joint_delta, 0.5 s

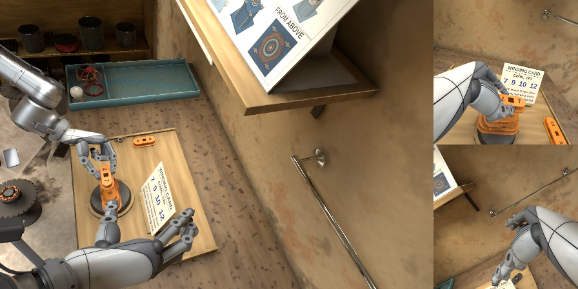R joints 77 80 -33 144 -123 93 -31, 516 -186 1249, 68 57 -45, 65 -76 2, 104, tips 9 -10 133, 25 112 135, 7 113 135, -11 113 131. L joints 78 74 -91 118 -134 12 -72, 549 102 964, -7 -76 -64, -100 9 0, 11, tips 15 -32 134, 16 -69 135, 7 -49 67, -11 -46 60. Torso joints 705. Camera 409 -359 1674, 51 39 -76, 75 -64 18

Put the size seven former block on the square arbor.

L438483538486463505499489t501478493i504521493m500500500r500501501
